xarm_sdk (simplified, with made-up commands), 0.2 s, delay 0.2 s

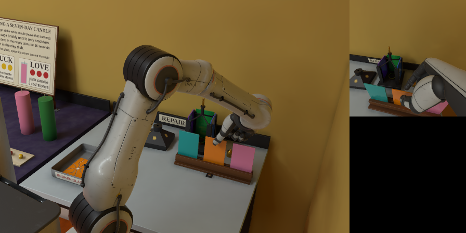R 661 -32 1007, -1 52 -85, 100 4 2, 6, tips 21 47 176, 22 86 178, 9 61 105, -14 57 94, -31 55 85. Base. Camera -410 -451 1667, 77 44 -45, 51 -86 4
arm.set_servo_cartesian([661.0, -32.1, 1006.9, 178.9, -31.4, 92.8])
arm.set_gripper_position(35)
arm.move_thumb(21.3, 46.8, 176.5)
arm.move_index(22.2, 86.2, 178.0)
arm.move_middle(9.3, 61.2, 105.1)
arm.move_ring(-14.0, 57.3, 93.5)
arm.move_little(-30.6, 55.3, 84.5)
base.move(0.0, 0.0, 0.0)

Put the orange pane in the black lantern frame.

arm.set_servo_cartesian([661.2, -27.5, 998.9, 178.7, -31.2, 92.7])
arm.move_thumb(21.0, 46.4, 176.7)
arm.move_index(22.1, 86.1, 178.0)
arm.move_middle(9.2, 61.1, 104.9)
arm.move_little(-30.4, 55.6, 84.5)
base.move(0.0, -0.1, 0.0)
